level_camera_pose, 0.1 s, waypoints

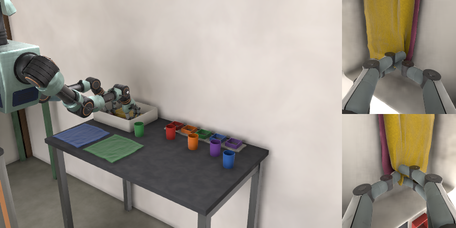R -218 802 1890, 23 86 46, 53 -51 68, 0, tips 0 -6 142, 12 7 147, -12 12 145. L -363 802 2001, 38 85 35, -52 51 -69, 0, tips 0 -1 141, 12 4 145, -12 -12 144. Base. Camera 844, 0 38 92, 100 1 0
R445700723523586546553449568000t500500500i500500500m500500500 L409700750538585535448551431000t500500500i500500500m500500500 B500500500

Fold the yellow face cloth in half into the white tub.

R445701721523587544553451569000t500522486i500475486m500484492 L408701749537587534447549431000t500482488i500520488m500514494 B500501500
